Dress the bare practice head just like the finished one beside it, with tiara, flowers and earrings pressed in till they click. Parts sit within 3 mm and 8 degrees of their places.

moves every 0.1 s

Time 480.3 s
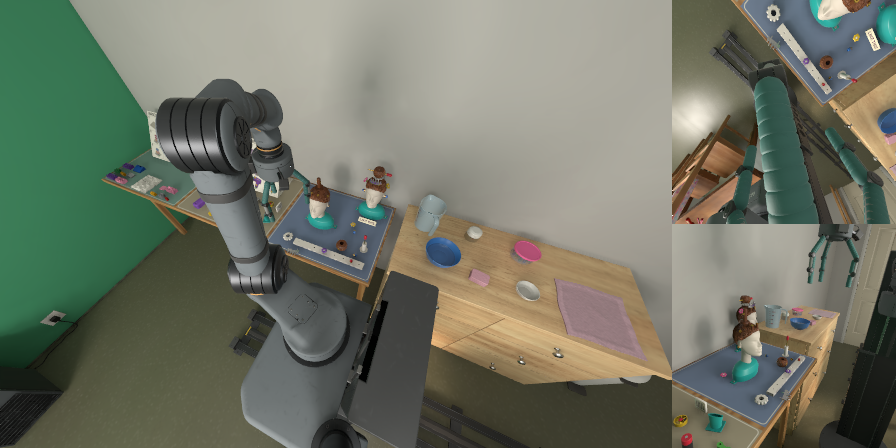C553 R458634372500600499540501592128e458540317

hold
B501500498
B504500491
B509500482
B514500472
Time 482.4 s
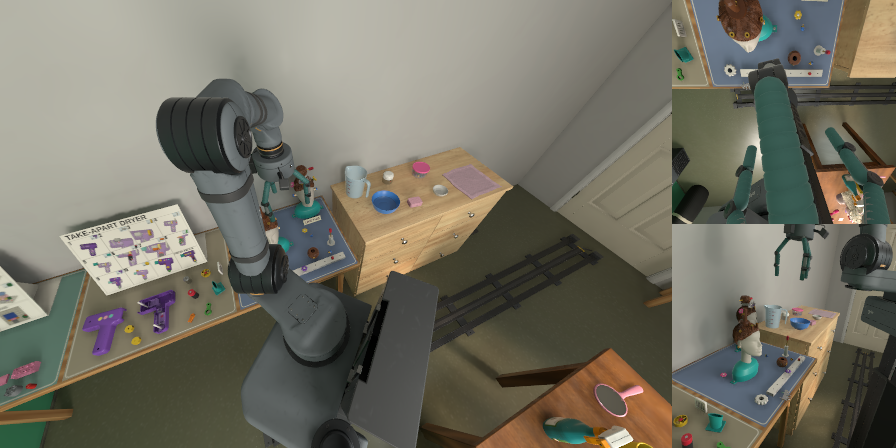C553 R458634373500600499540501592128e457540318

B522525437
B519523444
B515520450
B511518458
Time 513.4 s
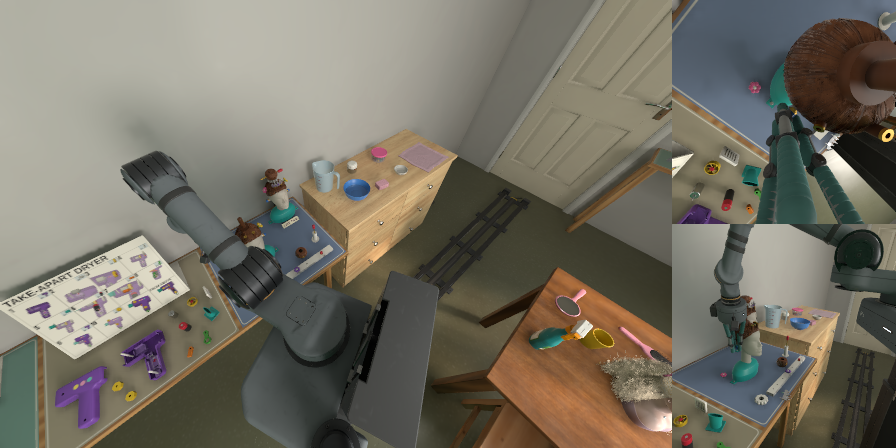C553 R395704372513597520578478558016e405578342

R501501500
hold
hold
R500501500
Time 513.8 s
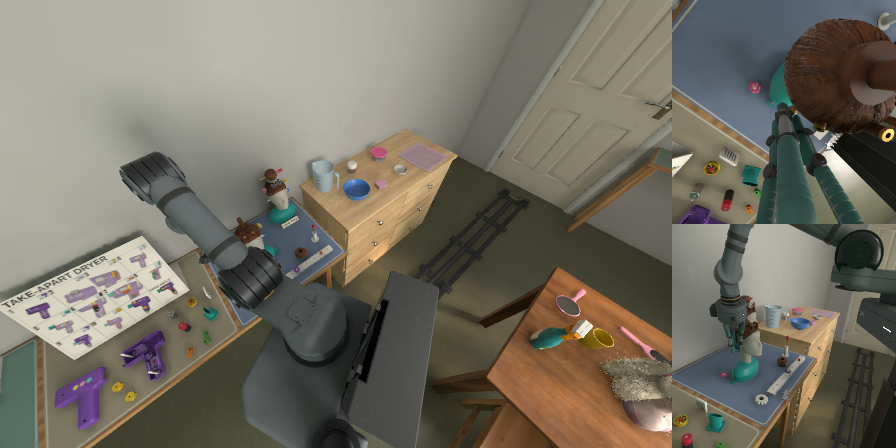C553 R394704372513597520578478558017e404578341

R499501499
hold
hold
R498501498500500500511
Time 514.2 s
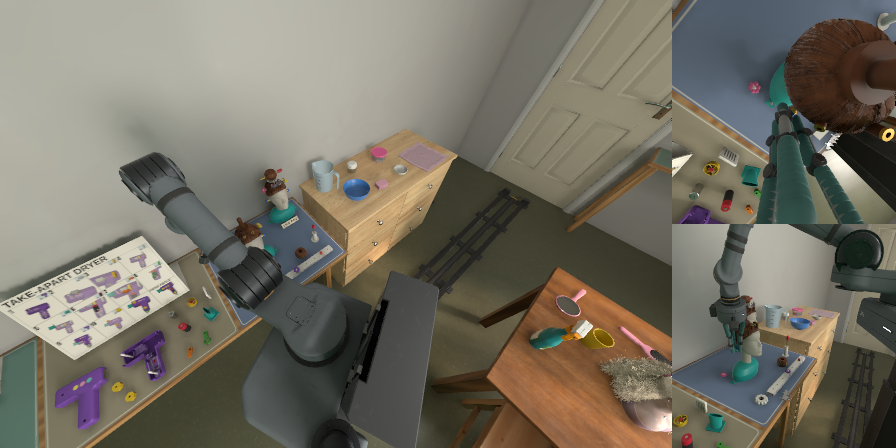C553 R394704372513597520578477558017e404579341

hold
hold
R500500500
hold
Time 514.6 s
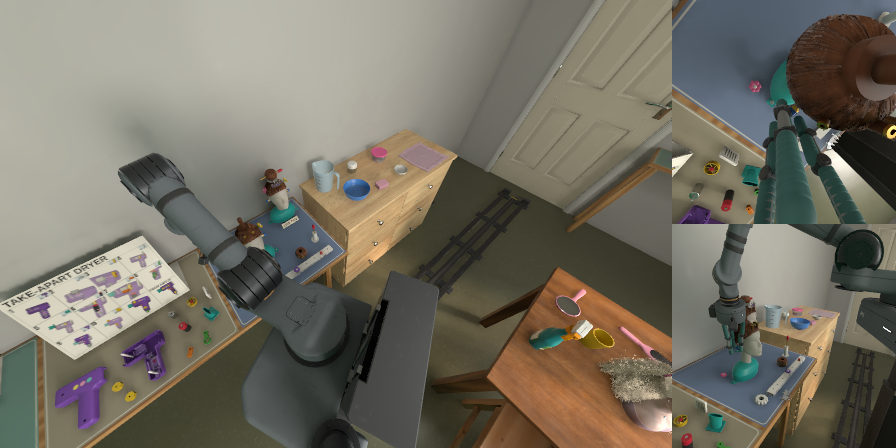C553 R394704371513597521578477558028e404579340

hold
hold
hold
R491500493
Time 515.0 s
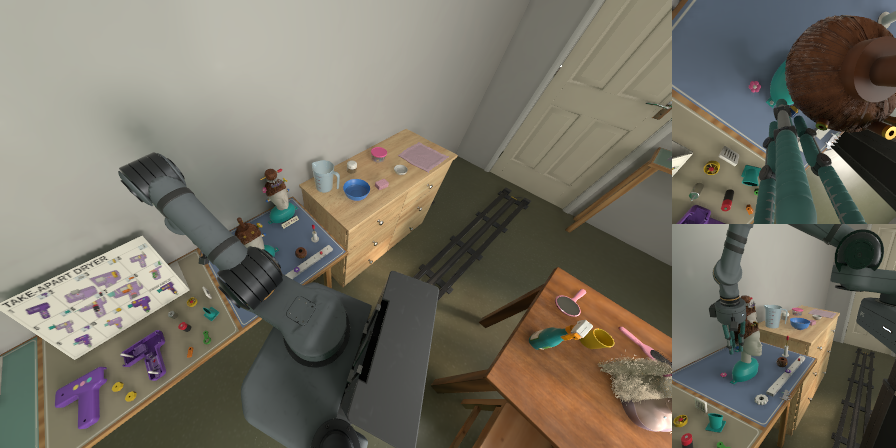C553 R394704371513597520578477558028e404579340

R484501488501499500517
R482506491504493499500
R485511498507487498500
R485514502508484499500
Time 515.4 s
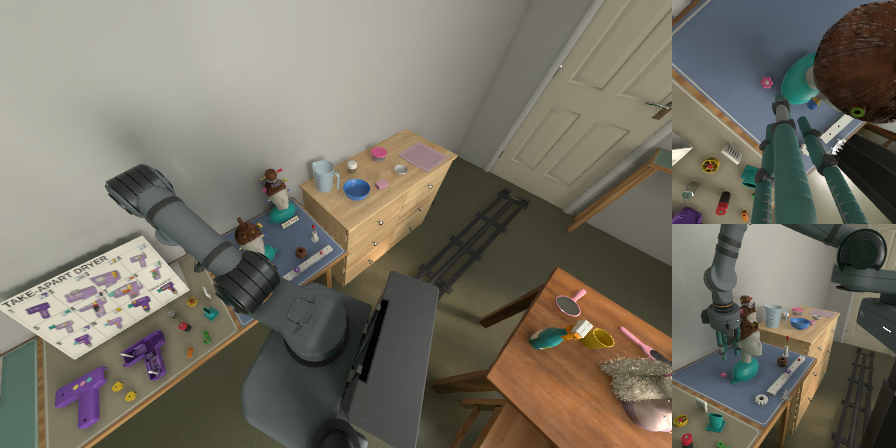C553 R387707368512596527572473564041e399582335

R484515501507484500500
R484516500505485502500e491515490
R486516500503487503500e496514492
R489516501501488504500
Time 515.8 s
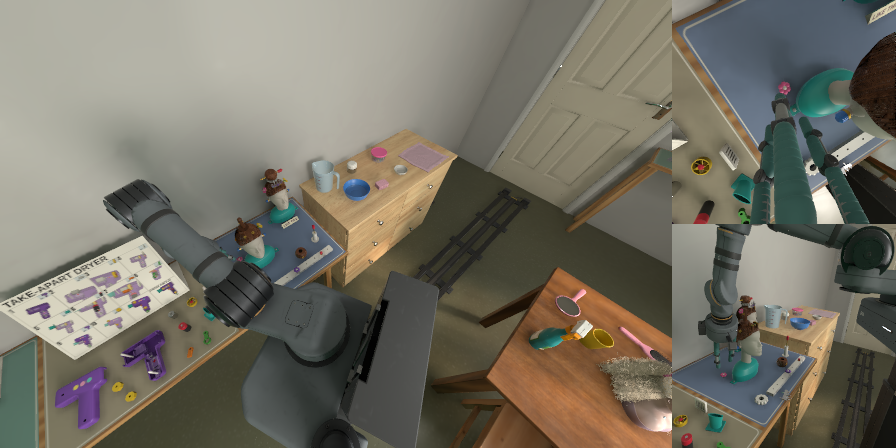C553 R380714369502593536555469577045e395589331

R491515503500489504500
R492514506499489504500
R491512509498488505500
R490509511498486505500
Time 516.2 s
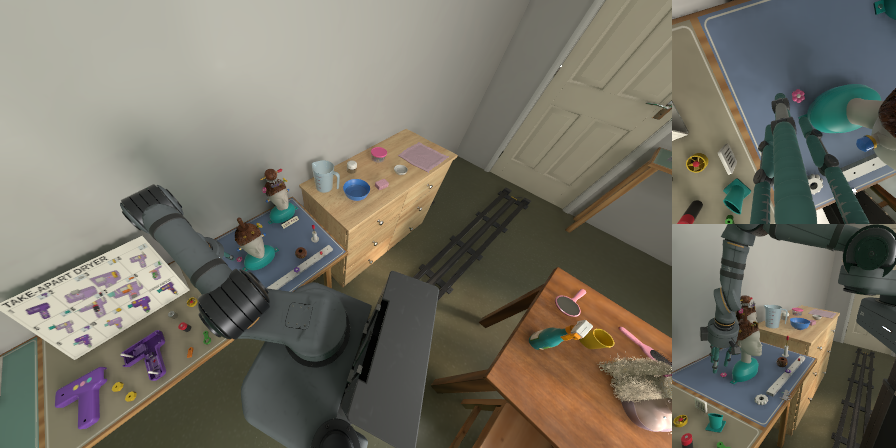C553 R377720371492594534545473585045e397594333

R488506513499484504500
R488504512498483503500
R490504509496483501500
R498505505493489499500
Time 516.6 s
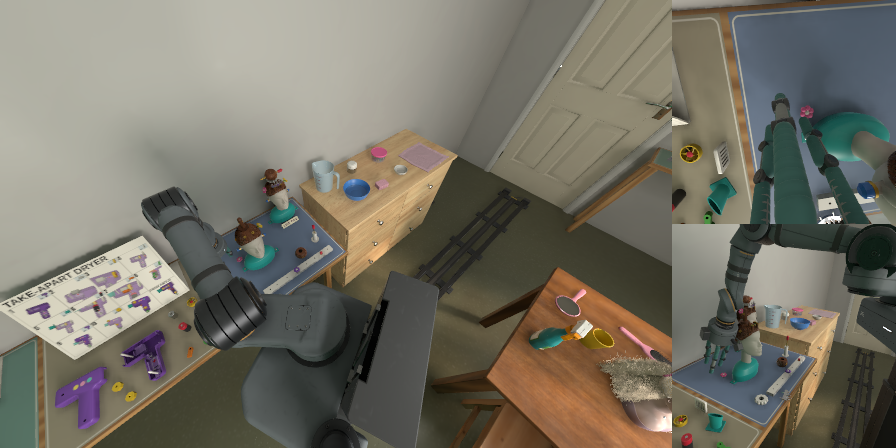C553 R372723376481595525523480595045e403599337

R504506502491496497500
R504506504491499496500
R505505506492500495500e500499527
R506503506493499493500e501504520
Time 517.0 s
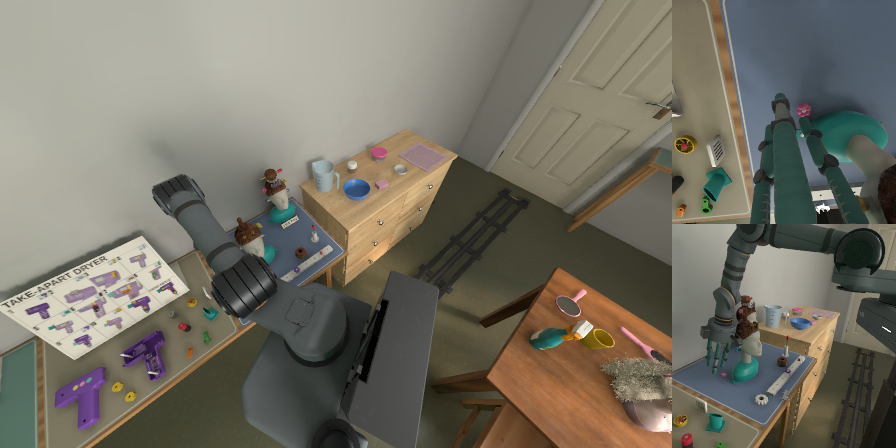C553 R375725377487598512520490597045e403599348

R507503506495498493500
R507504507496498492500
R509505508497497491500
R512505509497498490500
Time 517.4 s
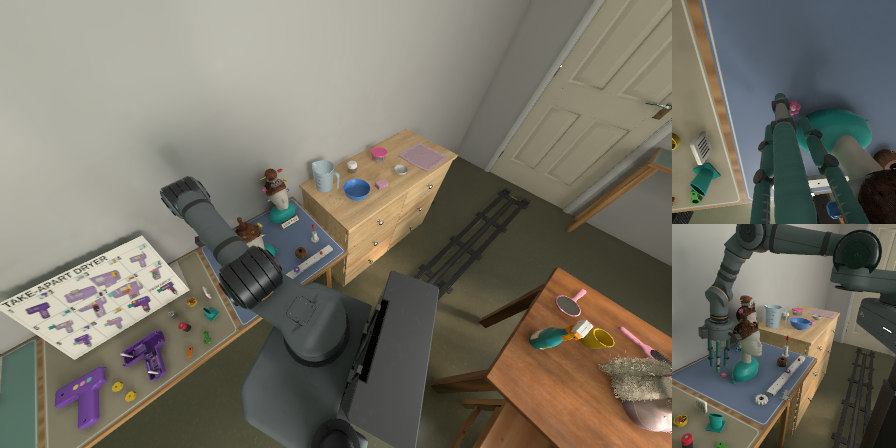C553 R379727380499600506516494599045e404603351

R513505509498499490500
R509503506500499493500
hold
hold
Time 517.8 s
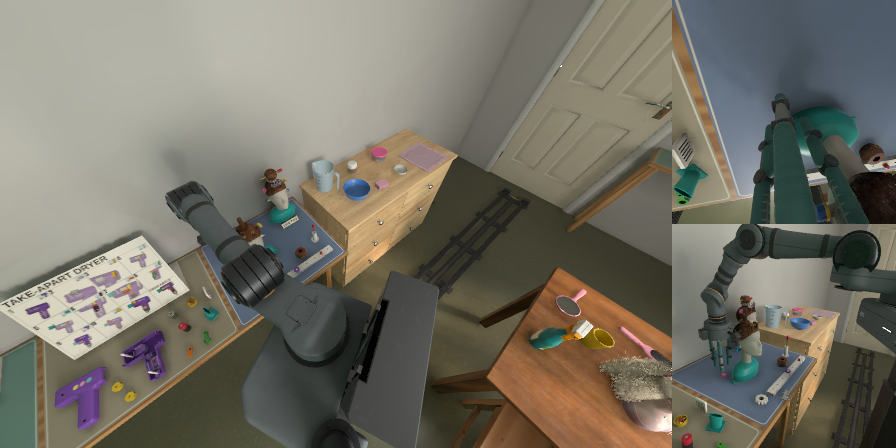C553 R382728382507600505514494599045e403608352

hold
R501508500497500500500
R501516499495500499500
R501519500495500499500
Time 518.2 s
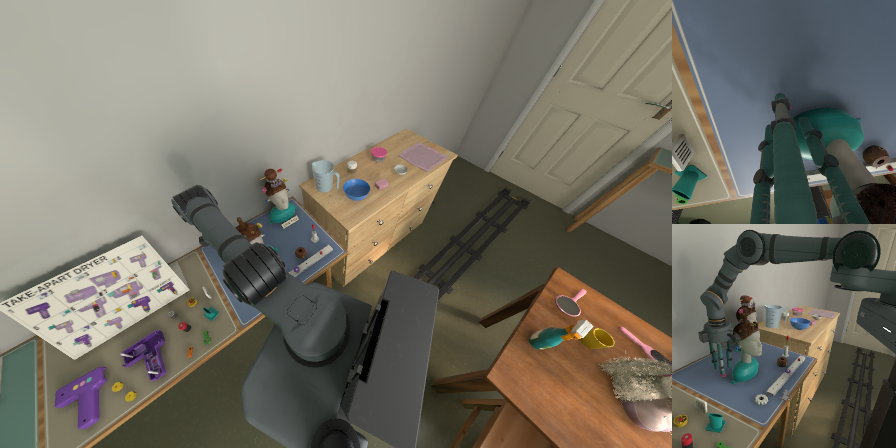C553 R382731382508600502514497599045e404613354

R501519499497500499500
R502517499
R501514500
R500508501
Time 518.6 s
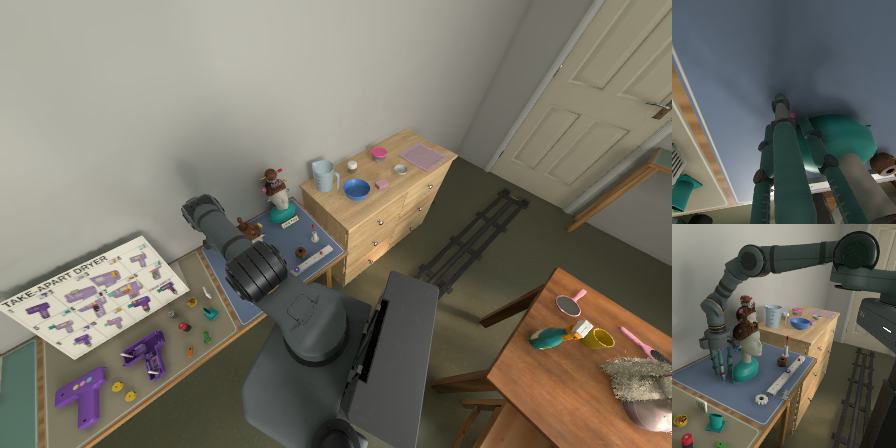C553 R383739382509600499514500599045e405622354

hold
hold
hold
R500500500500500500460
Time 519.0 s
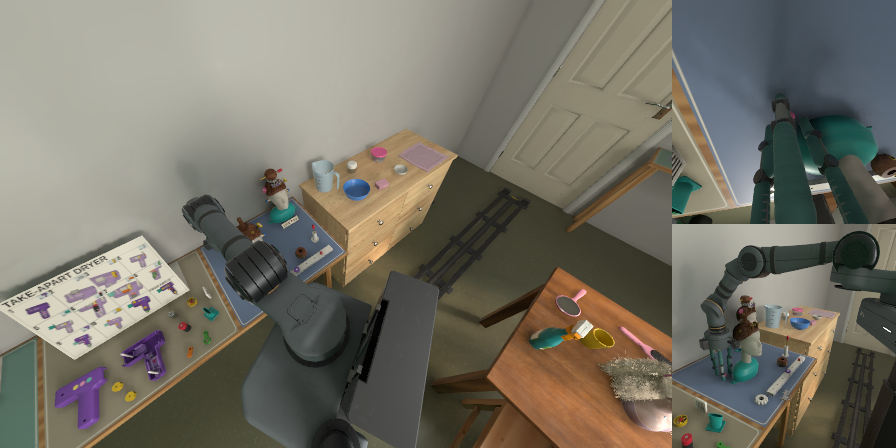C553 R383739382509600499514500599045e405622354

R500500500500500500460
R500500500500500500460
R500500500500500500460
R500500500500500500465
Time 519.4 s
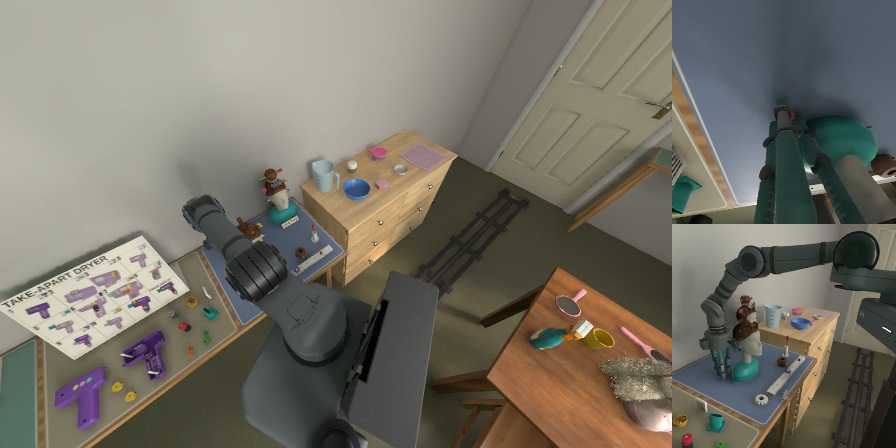C553 R383739382509600499514500599027e405622354

hold
hold
hold
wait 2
R500488500
